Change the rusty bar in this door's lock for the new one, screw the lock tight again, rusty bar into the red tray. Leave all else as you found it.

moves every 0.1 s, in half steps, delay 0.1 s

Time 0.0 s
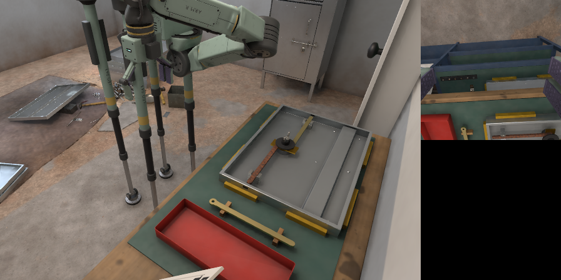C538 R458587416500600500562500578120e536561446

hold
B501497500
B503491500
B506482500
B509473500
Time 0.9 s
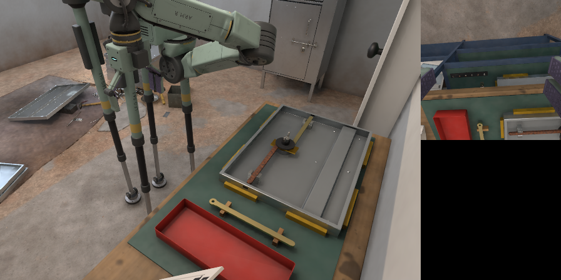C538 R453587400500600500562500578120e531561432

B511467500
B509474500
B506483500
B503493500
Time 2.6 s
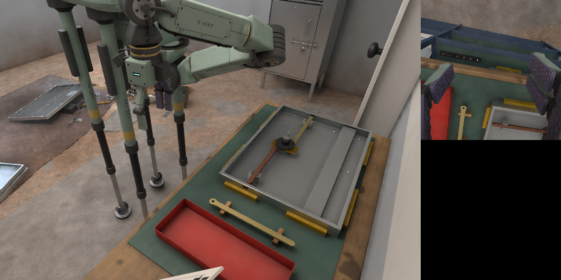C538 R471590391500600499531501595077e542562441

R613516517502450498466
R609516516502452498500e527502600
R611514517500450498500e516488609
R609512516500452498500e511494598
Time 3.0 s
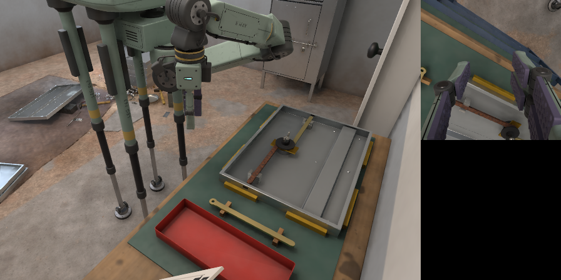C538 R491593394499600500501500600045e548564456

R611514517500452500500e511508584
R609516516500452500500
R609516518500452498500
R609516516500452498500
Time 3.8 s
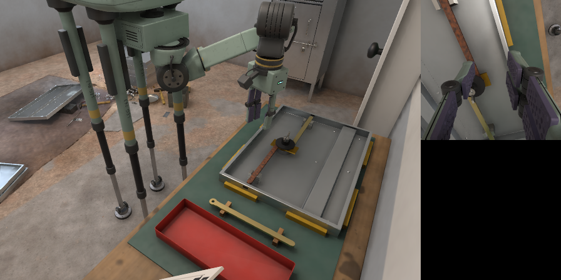C538 R536599401499600500437500577039e551567485

R573510510500466498500
R558508508500474498500
R538506505498482498500
R524502503498490498500
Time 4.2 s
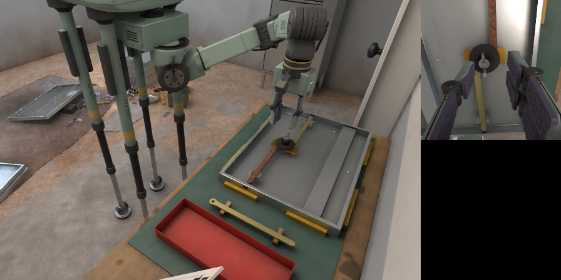C538 R553601403499600500419499558039e550568489

R510500501500496500500
hold
hold
hold
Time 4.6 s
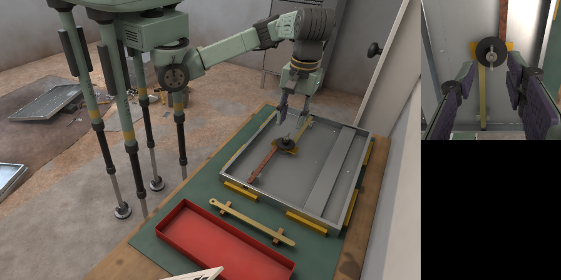C538 R555601404500600500417500556039e550568489

R500510500
R500522500
R502538502
R502546502e498504514
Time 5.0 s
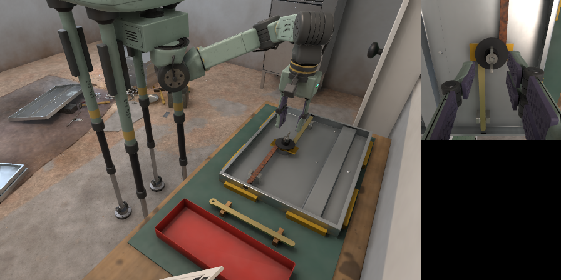C538 R555604404500600500417500556039e551569490

R502546502e494492517
R501542504500502498500e496496516
R502532502e501508510
R502522502e501510506
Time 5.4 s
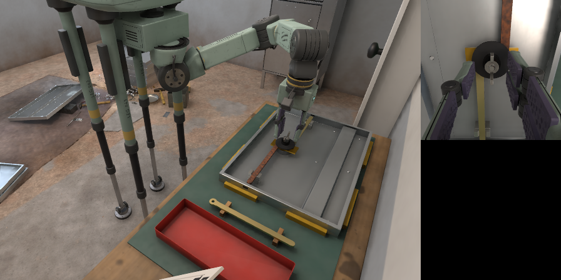C538 R555614404501600500417500556039e550570493

R500510500e499502504
Re500500502
hold
R500500500500500502462
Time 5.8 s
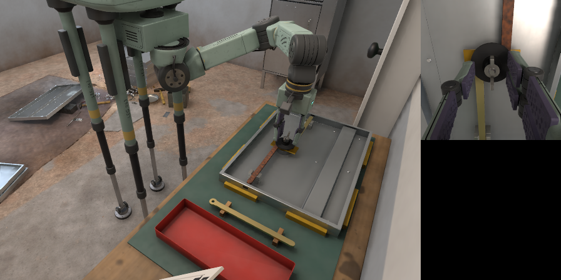C538 R555615404500600500417500556039e550571493

hold
R500500500500500500500
hold
hold
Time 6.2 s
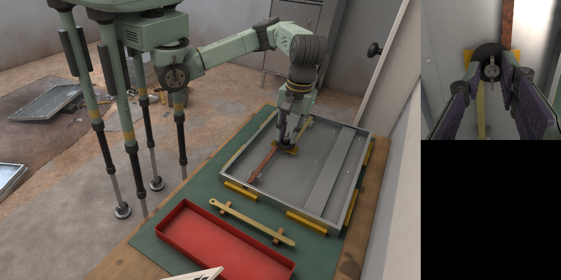C538 R555615404500600500417500556020e550571493

hold
hold
hold
hold
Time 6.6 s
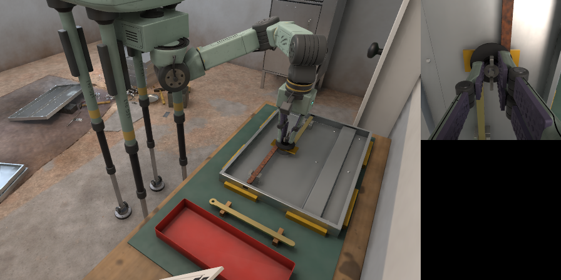C538 R555615404500600500417500556015e550571493

hold
R502500500500460500500
R502500500500418500500
R502500502500392500500
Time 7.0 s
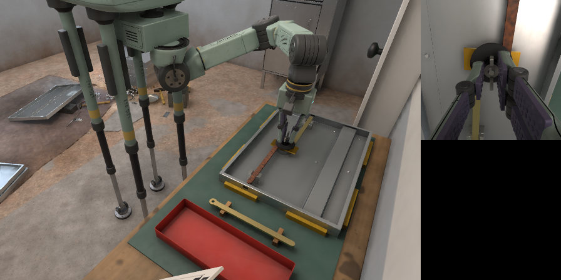C538 R555615404500600500406500533015e549569493

R500500502500394500500
R500500500500432500500
R500500500500470500500
hold
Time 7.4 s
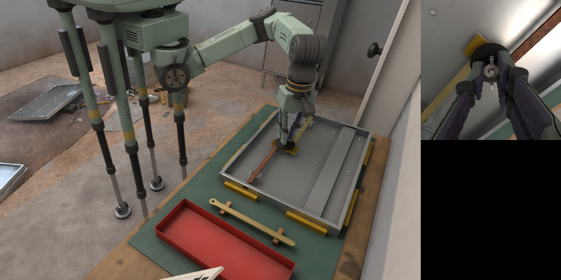C538 R555615405500600500401500484015e547564494

hold
R500500500500500500511
hold
hold
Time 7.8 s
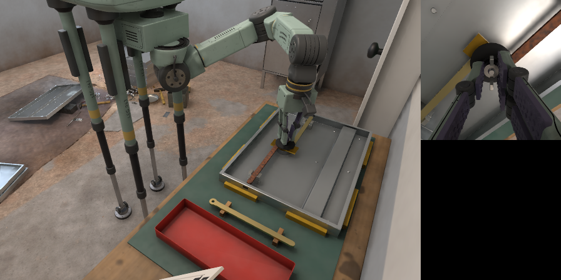C538 R555615405500600500401500483020e547563494

hold
R500496500
R500478500
R496460499500500500474
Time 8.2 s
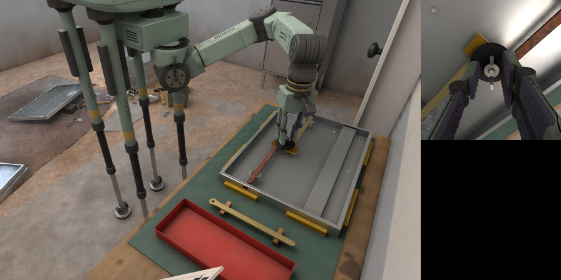C538 R555614405500600500401500483026e547563494

R485462494
R475478491e504502488
R471500488e514524488
R473512488e513524490
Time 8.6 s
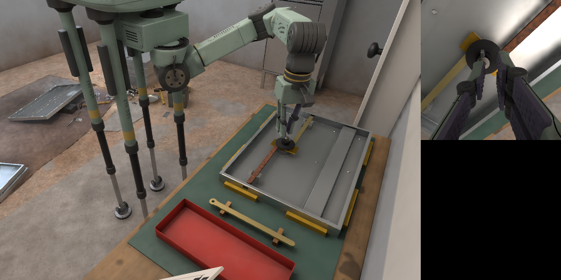C538 R551609403500600500401500483005e547563492

R483522490e509516489
R500524488
R515520480
R528510471
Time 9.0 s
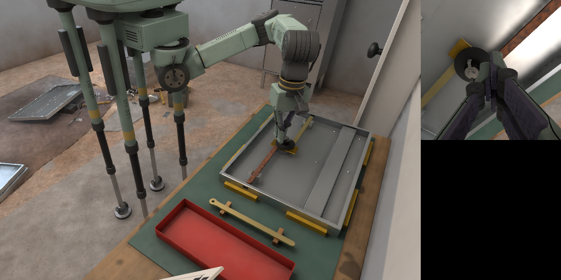C538 R550613400500600500401500483000e549566489

R538502473500502500500
R545500482500504500500
R550500503498506498500
R547500524
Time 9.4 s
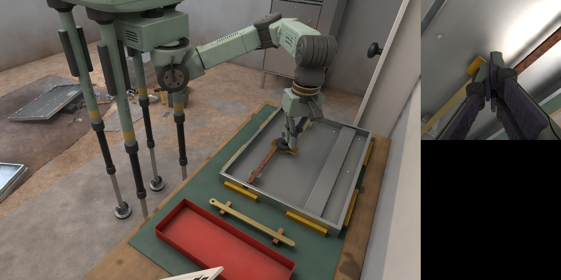C538 R557613396499600500401499485000e550566485

R531500542500504498500
R506500549500506500500
R491500553500506500500
R487498553500506500500
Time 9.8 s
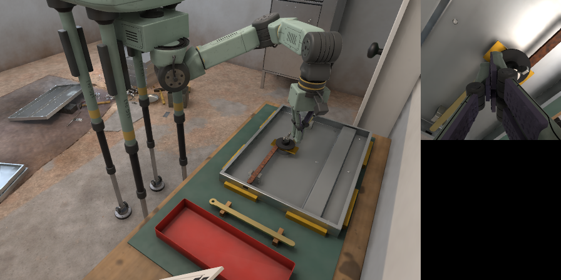C538 R562614406500600500401500489000e549568494

R483498550500506500500
R476500541502506500500
R465500520502506500500
R456500496502506500500
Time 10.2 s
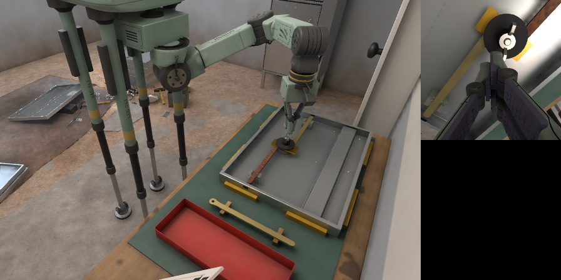C538 R558613414501600500400501493000e547568502

R458500480500506502500
R465500473500506502500
R474500468
R478500467500504500500
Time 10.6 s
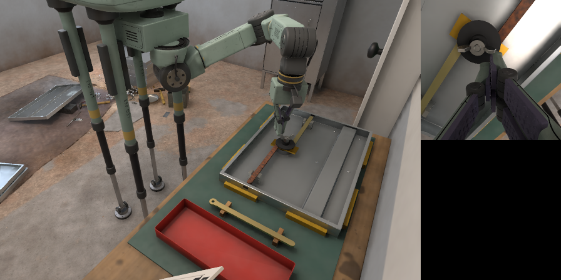C538 R550613409500600500400500497000e548567498

R491500462500506500500
R503500460500506500500
R516500458500506500500
R523500461500506500500
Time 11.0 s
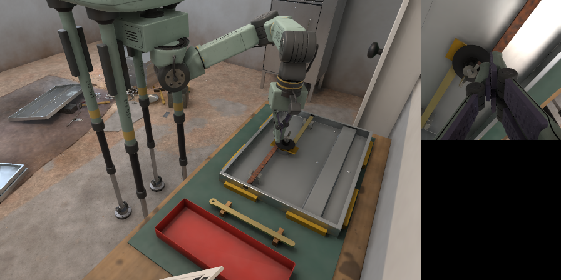C538 R549613401500600500400500501000e549567490

R531500466
R540500475498504500500
R549500492498506500500
R551500515500506500500
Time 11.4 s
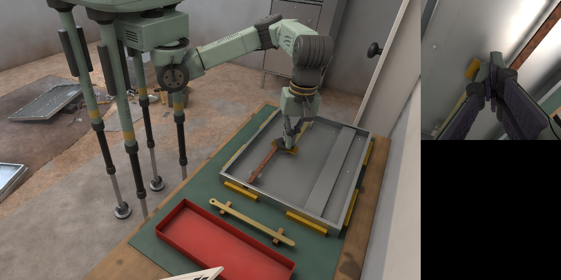C538 R557613396500600500400500505000e551568485

R537500537500506498500
R516500548500506500500
R501498555500506500500
R497498554500506500500
